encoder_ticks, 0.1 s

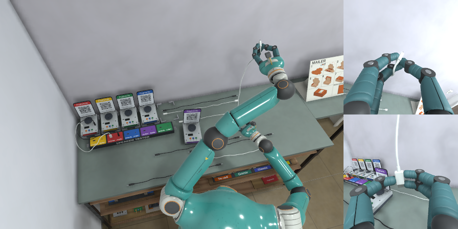R joints 51 41 -23 110 -134 24 -82, 609 -38 256, 69 72 4, 72 -69 0, 12, tips 0 -16 129, 12 12 131, -12 13 130. L joints 162 13 -93 31 -123 77 0, 606 -54 752, 96 28 1, 24 -86 46, 0, tips 0 5 144, 12 -11 147, -12 -1 145. Torso joints 438. Base. Camera -253 173 1388, 59 10 -80, 16 -99 -1
2627,2510,1781,3305,519,2322,1118,12,0,-16,129,12,12,131,-12,13,130,3895,2201,984,2402,651,2928,2048,0,0,5,144,12,-11,147,-12,-1,145,438,0,0,2048

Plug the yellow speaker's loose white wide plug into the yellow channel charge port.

2627,2506,1781,3305,515,2324,1118,0,0,-12,126,12,9,128,-12,9,128,3896,2210,984,2416,650,2931,2053,1,0,-7,138,12,2,142,-12,4,142,438,0,5,2048
